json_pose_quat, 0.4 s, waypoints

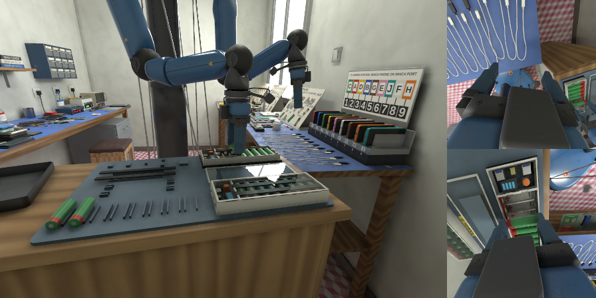R 460 19 919, -1 0 -100, -95 32 0, 64. L 379 360 1007, 13 6 -99, 65 -76 4, 94. Base. Camera 926 -296 1102, -81 48 -33, 51 86 1
{"right": {"position": [0.460, 0.019, 0.919], "rotation": [0.003, 0.585, -0.811, -0.001], "gripper": 0.064}, "left": {"position": [0.379, 0.360, 1.007], "rotation": [0.004, -0.935, -0.347, -0.073], "gripper": 0.094}, "base": [0.000, 0.000, 0.000]}

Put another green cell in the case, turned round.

{"right": {"position": [0.459, 0.019, 0.909], "rotation": [-0.002, 0.585, -0.811, 0.000], "gripper": 0.050}}
